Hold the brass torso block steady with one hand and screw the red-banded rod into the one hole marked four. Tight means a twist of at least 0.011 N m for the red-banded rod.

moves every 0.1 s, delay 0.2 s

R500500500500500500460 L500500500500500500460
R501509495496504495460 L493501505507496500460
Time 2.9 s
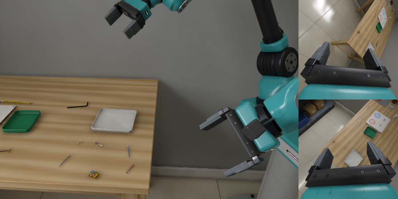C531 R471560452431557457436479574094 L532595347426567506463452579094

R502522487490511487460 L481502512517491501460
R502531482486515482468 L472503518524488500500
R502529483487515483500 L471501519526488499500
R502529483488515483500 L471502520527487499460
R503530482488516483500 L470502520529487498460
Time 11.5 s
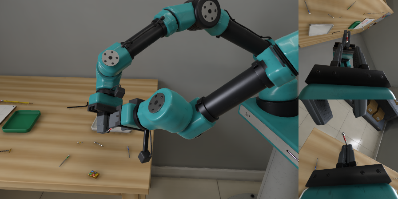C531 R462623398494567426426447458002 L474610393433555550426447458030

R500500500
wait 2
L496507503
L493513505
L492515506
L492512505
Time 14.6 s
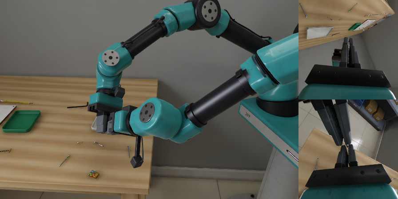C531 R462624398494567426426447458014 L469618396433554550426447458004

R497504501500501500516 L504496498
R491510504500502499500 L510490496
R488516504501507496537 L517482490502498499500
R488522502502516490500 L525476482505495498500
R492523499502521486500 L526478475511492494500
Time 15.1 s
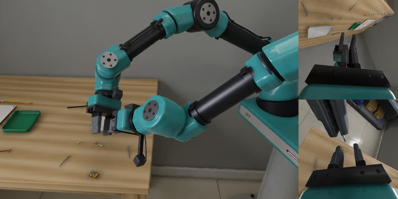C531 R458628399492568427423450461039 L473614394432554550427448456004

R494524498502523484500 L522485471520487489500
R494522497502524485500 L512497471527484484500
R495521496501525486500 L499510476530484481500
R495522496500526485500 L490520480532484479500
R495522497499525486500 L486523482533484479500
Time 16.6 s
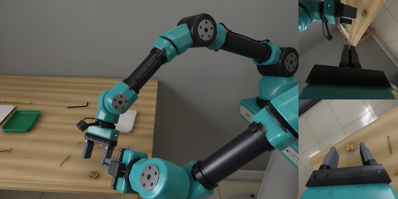C531 R452651396473577442409500542060 L471625368436540565479572434004

R497507496500501500486
R494513493500502500500
R493518491500502500500
R493517492500502501500
R495516494500502500500
R498512497
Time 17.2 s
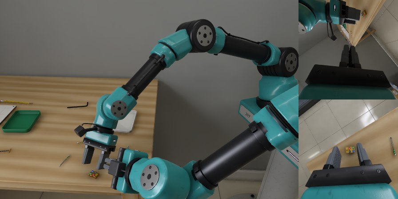C531 R450657393472577442410500544046 L471625368436541565479572434004

R500510499
R500508500
R500505500
hold
hold
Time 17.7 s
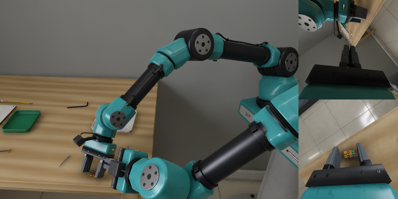C531 R449663392471577443411500545045 L471625368436541565479572434004

R500501500500500500460
R500501500500500500460
R501501500500500500460
R501501499500500500466
hold
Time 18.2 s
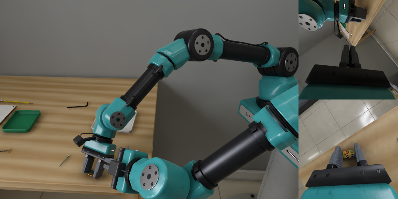C531 R449663392471577443411500545030 L471625368436541565479572434004

hold
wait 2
R501492500
R502483500500499500500
R505471501500496501500
R508467502500492502500 L500500500502499499500
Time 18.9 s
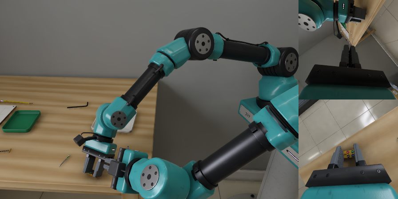C531 R450659392471577442411500545030 L471625368436540565479572434004

R513466503499485505500 L500500503509497492500
R517469503498479507500 L499501506517496485500
R519469503497477509500 L499501508524495479500
R518471503495478509500 L499501508528494474500
R517471503494478510500 L499501509529494471500
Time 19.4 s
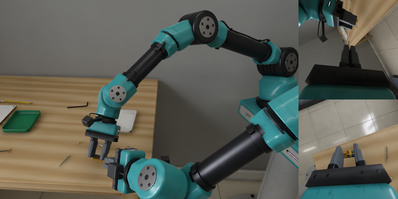C531 R458640393482572432402488514030 L471626371441537572504590457004

R517473503493479511500 L499502511527495471500
R516475502492481511500 L498502515523497472500
R513477502492484510500 L497502518519499475500
R508487501495490506500 L496504519511502485500
L497504518504503495500
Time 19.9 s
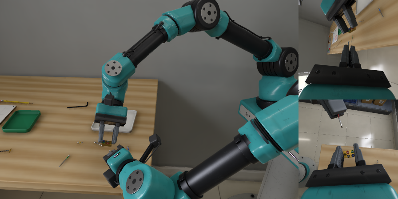C531 R466628395493561421406470485030 L470626377452531582549587495004

L498502512
L499500504
R500500500
hold
hold
L500502503500501500500
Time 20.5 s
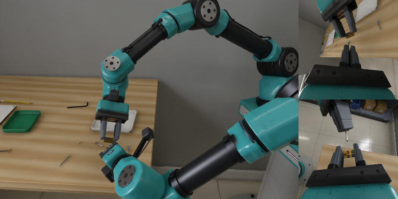C531 R467627395495559420407469483030 L469627382456531584553585497004

L499503508
L498504510499501500500
L498504509
L498503508
L499502507
L499501505
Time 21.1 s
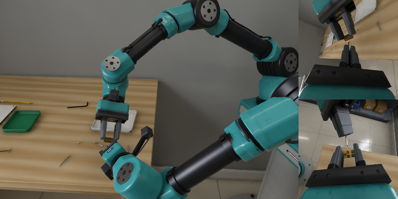C531 R467627395495559420407469483030 L468629386457531585553585496004

L499501504
hold
hold
hold
L500500501496504516500
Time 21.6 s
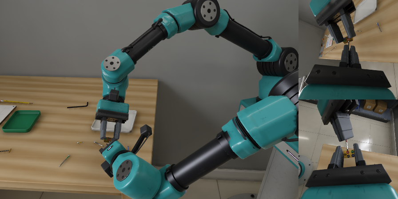C531 R467627395495559420407469483030 L468630388457531585553585496004

L500499500492507532500
L499499500490508539500
L499500500489508541500
L500500501489508543500
L500499501489509545500
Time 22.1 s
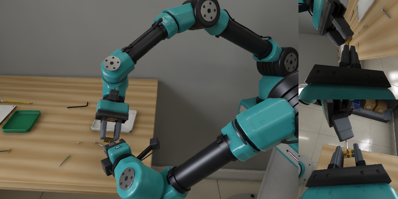C531 R467627395495559420407469483030 L468629388453518586501598480004

L500499501488509546500
L501499500488509546500
L501500500488509547500
L501500501488509547500
L501500501488509547500
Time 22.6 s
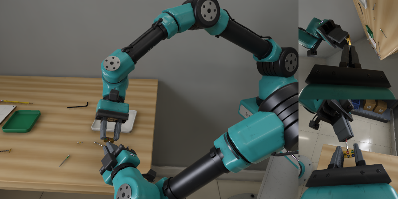C531 R467627395495559420407469483030 L468629388461499592425558468004

L501500500488510546500
L501501500488510546500
L501501501489509546500
L501501501489509546500
L501501500489509545500
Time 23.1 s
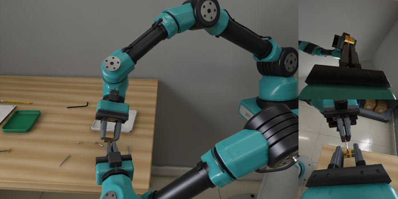C531 R467627395495560420407469483030 L469628389482495598406471481004

L501501500488509545500
L501501500488509547500
L501501500488509547500
L500502500489509546500
L500501500489510546500
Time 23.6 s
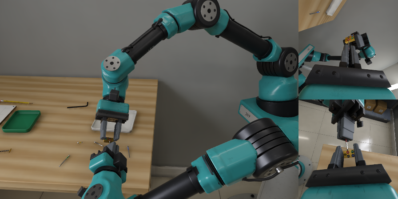C531 R467627395495559420407469483030 L469629389499511599470405510004

L500501500488509546500
L500501500488509546500
L500501500488509546500
L499501500488509545500
L499500499488510547500
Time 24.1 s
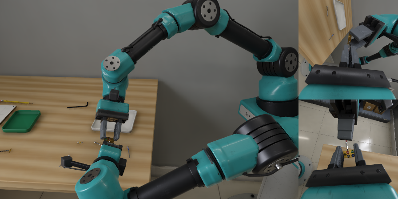C531 R467627395495559420407469483030 L469630389498530595547416527004

R500500500 L499500499488510547500
L499500500489509544500
L499499500489509544500
L499499500489509543500
L499499499489508542500
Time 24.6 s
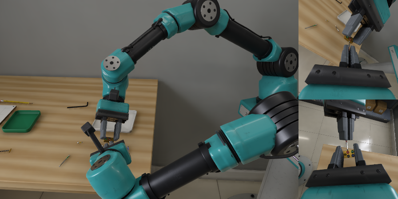C531 R467627395495559420407469483030 L469630388482542589596487525004

L499499500489508541500
L499499500490508539500
L500499499493506527500
L501500497497502511500
L501500497
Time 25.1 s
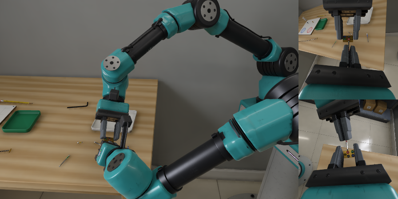C531 R467627395495559420407469483030 L468630388465539585582557508004

hold
L500499498
hold
hold
L500500499
L500501500500500500518
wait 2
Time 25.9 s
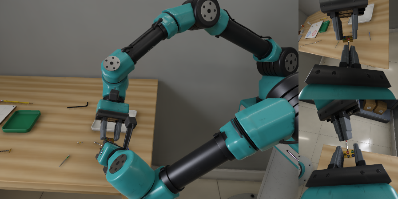C531 R467627395495559420407469483030 L468630388464539585582557508009

hold
hold
L500500501505499488500
L500500501512496472500
L501501501517494462500
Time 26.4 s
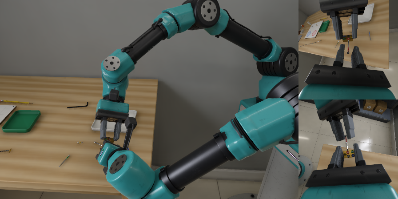C531 R467627395495559420407469483030 L468630388465539585583556508022

L501500501519492458500
L501500501520491455500
L500499501521489454500
L500499500520487454500
L500499500519486455500
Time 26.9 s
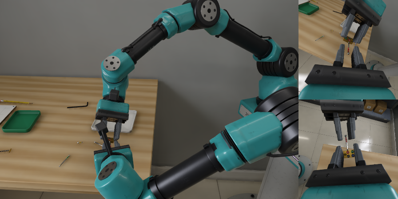C531 R467627395495559420407469483030 L469630388479530593594479527022

L499499500517486454500
L499500500515487453500
L500500500513489453500
L500500500512490453500
L500500500512491451500
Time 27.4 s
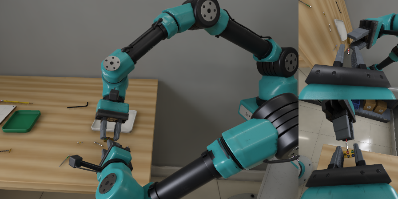C531 R467627395495559420407469483030 L468629389476518595534410526022

L500500500512491451500
L500500500512490452500
L500500500512490452500
L500500500512491453500
L500500500512491452500
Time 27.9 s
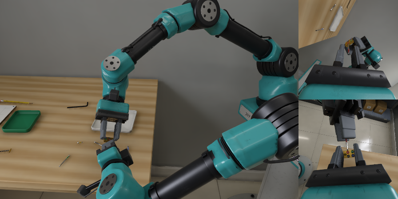C531 R467627395495559420407469483030 L469629389476519595445416503022

L500500500512490451500
L500500500512490452500
L500500500512490452500
L500500500512491452500
L500500500510492460500
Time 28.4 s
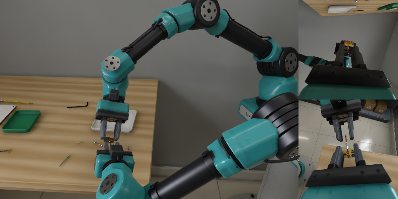C531 R467627395495559420407469483030 L468629389476519595403494477022

L500500500506495478500
hold
hold
hold
hold
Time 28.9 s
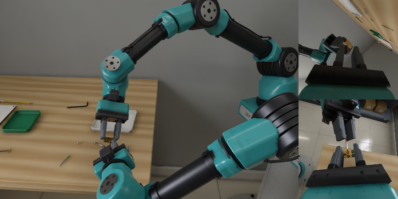C531 R467627395495559420407469483030 L469629389476519595414540470022

L500500500505496480500
L500500500510492460500
L500500500512491452500
L500500500513490451500
L500500500513490451500
L500500500512490451500
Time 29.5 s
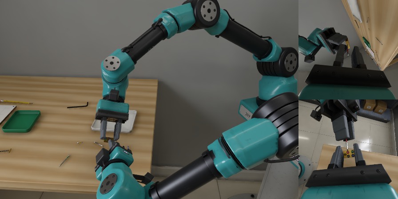C531 R467627395495559420407469483030 L468629389476519595453583472022

L500500500512491452500
L500500500512491456500
L500500500507494472500
hold
hold
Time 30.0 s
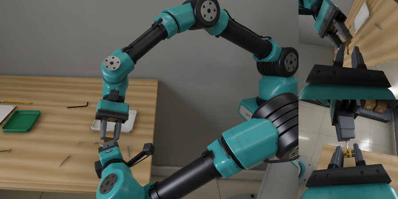C531 R467627395495559420407469483030 L469629389476519595540591492022

hold
hold
L500500501502501500494
L500499502502502500500
L499500501
hold
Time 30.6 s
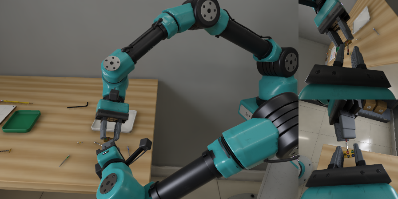C531 R467627395495559420407469483030 L469629389477518596541591493017

L500501500501500500500
hold
hold
hold
L500500500500500500493
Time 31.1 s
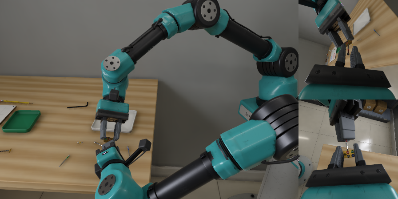C531 R467627395495559420407469483030 L468629389478517596540591494016

hold
L500500500500500500496
hold
L500500500500500500497
hold
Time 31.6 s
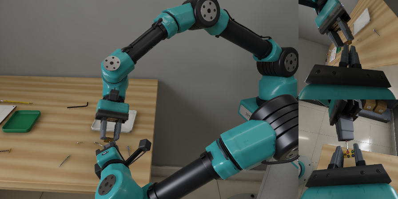C531 R467627395495559420407469483030 L468629389478517596540591494005

hold
hold
L500500500497502511500
L500500500492506531500
L500500500489508545500
L500500500489509549500
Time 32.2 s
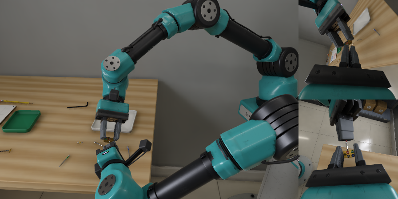C531 R467627395495559420407469483030 L468629389478517596528595490004

L500500500489509549500
L500500500488509549500
L500500500488509550500
L500500500488509550500
L500500500488509550500
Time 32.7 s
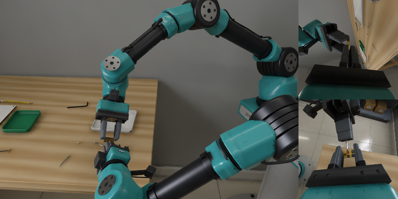C531 R467627395495559420407469483030 L468629389478517596440575473004

L500500500488509550500
L500500500489509550500
L500500500489508549500
L500500500488508549500
L500500500488509550500
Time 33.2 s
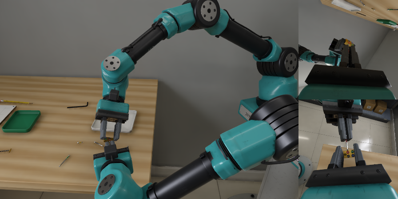C531 R467627395495559420407469483030 L468629389478517596403489480004

L500500500489509549500
L500500500489509549500
L500500500488509549500
L500500500488508549500
L500500500488509550500
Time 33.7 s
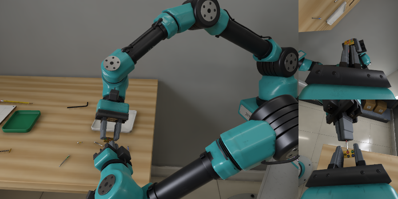C531 R467627395495559420407469483030 L468629389478517596451413504004

L500500500488509550500
L500500500489509551500
L500500500489509550500
L500500500488509549500
L500500500488509550500
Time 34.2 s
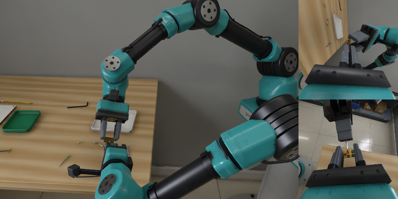C531 R467627395495559420407469483030 L468629389478517596543413525004

L500500500489509549500
L500500500489509549500
L500500500488509549500
L500500500488509550500
L500500500489509550500
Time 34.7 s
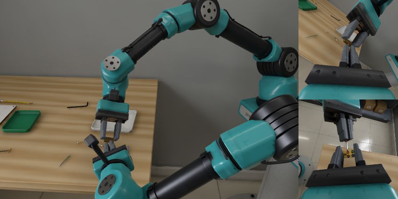C531 R467627395495559420407469483030 L468629389478517596596490524004

L500500500489509550500
L500500500491507539512
L500500500495503519500
hold
hold
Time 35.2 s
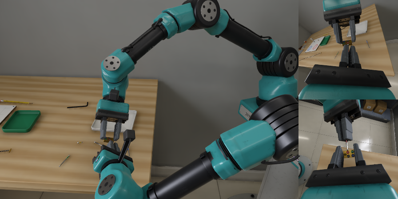C531 R467627395495559420407469483030 L468629389478517596575566506013

hold
hold
L500500500505497479500
L500500500510493458500
L500500500512491450500
L500500500512491451500
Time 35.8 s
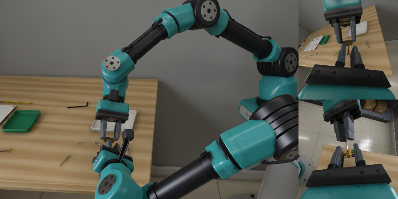C531 R467627395495559420407469483030 L468629389478517596590541513016

L500500500512491450500
L500500500511491450500
L500500500511491449500
L500500500512491450500
L500500500512491450500
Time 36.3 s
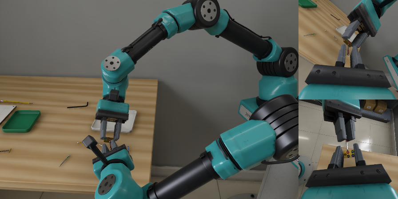C531 R467627395495559420407469483030 L468629389478517596581448528016

L500500500512491451500
L500500500512491450500
L500500500511491450500
L500500500511491449500
L500500500512491451500
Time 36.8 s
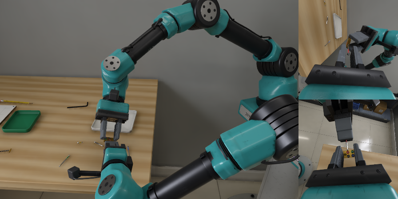C531 R467627395495559420407469483030 L468629389478517596499401517016

L500500500512491451500
L500500500512491450500
L500500500512491450500
L500500500512491449500
L500500500512491449500
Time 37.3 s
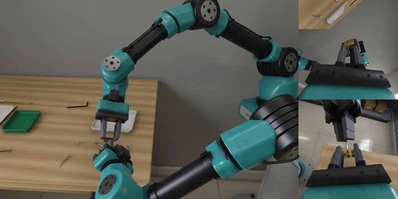C531 R467627395495559420407469483030 L468629389477517596419441491016

L500500500512492450500
L500500500512492451500
L500500500512491449500
L500500500511491449500
L500500500511491450500
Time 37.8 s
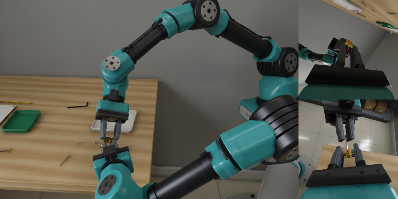C531 R467627395495559420407469483030 L468629389478517596410534473016

L500500500512491450500
L500500500512491450500
L500500500512491450500
L500500500512491449500
L500500500512491450500
